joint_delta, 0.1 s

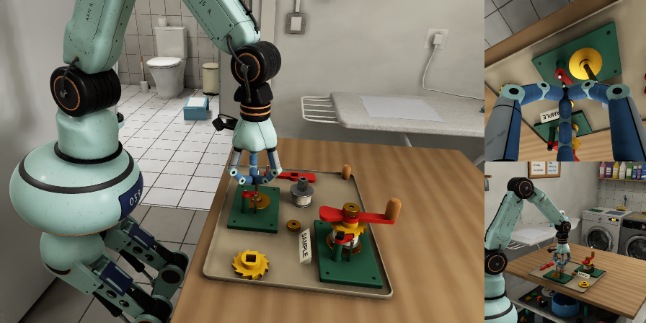R joints 18 13 115 4 42 -57, 391 -127 98, 2 -1 -100, 80 59 1, 8, tips 0 -12 133, 11 6 133, -10 6 133. Torso joints 221. Base. Camera 437 -735 479, -10 87 -48, 99 13 2

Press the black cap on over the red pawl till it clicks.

R507492527500485484492t500503497i495497496m505497496 B500500500
